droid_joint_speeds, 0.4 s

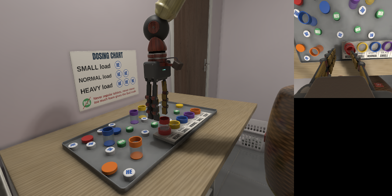R joints -32 17 30 98 0 34 27, 480 279 116, 0 -1 -100, 9 -100 0, 53. Torso joints 299. Camera 108 681 316, 71 -66 -26, -69 -72 -5

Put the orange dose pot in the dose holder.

[-0.33, 0.22, -0.08, -0.28, 0.00, 0.14, 0.33, 0.59, 0.000]
